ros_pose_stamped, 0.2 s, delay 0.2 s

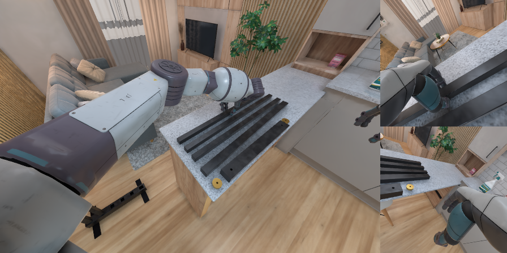R 801 -549 1001, 0 0 -100, 100 0 0, 75, tips 22 10 153, 30 105 155, 6 106 155. L 927 13 850, -1 0 -100, -53 -85 1, 26, tips 22 -34 153, 31 -79 154, 6 -80 154. Base. Head 20 46. Camera 210 28 1393, 65 24 -72, 34 -94 0
right_pose: {position: {x: 0.8012, y: -0.5492, z: 1.0006}, orientation: {x: 0.706, y: 0.708, z: -0.001, w: 0.002}}
right_gripper: {position: 0.0747}
right_thumb: {thumb_x: 0.0215, thumb_y: 0.0103, thumb_z: 0.1532}
right_index: {index_x: 0.0299, index_y: 0.1051, index_z: 0.1548}
right_middle: {middle_x: 0.0059, middle_y: 0.1057, middle_z: 0.1546}
left_pose: {position: {x: 0.9270, y: 0.0129, z: 0.8504}, orientation: {x: 0.961, y: -0.275, z: -0.003, w: 0.003}}
left_gripper: {position: 0.0256}
left_thumb: {thumb_x: 0.0220, thumb_y: -0.0335, thumb_z: 0.1532}
left_index: {index_x: 0.0307, index_y: -0.0792, index_z: 0.1542}
left_middle: {middle_x: 0.0063, middle_y: -0.0799, middle_z: 0.1542}
base: {forward: 0.0000, left: 0.0000, turn_left: 0.000}
head: {pan: 0.350, tilt: 0.803}

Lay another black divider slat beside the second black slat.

right_pose: {position: {x: 0.8021, y: -0.5492, z: 1.0001}, orientation: {x: 0.706, y: 0.708, z: -0.001, w: 0.002}}
right_gripper: {position: 0.0745}
right_thumb: {thumb_x: 0.0214, thumb_y: 0.0111, thumb_z: 0.1533}
right_middle: {middle_x: 0.0059, middle_y: 0.1053, middle_z: 0.1547}
left_pose: {position: {x: 0.9272, y: 0.0139, z: 0.8463}, orientation: {x: 0.962, y: -0.275, z: -0.004, w: 0.004}}
left_gripper: {position: 0.0307}
left_thumb: {thumb_x: 0.0218, thumb_y: -0.0303, thumb_z: 0.1531}
left_index: {index_x: 0.0307, index_y: -0.0834, index_z: 0.1540}
left_middle: {middle_x: 0.0063, middle_y: -0.0839, middle_z: 0.1542}
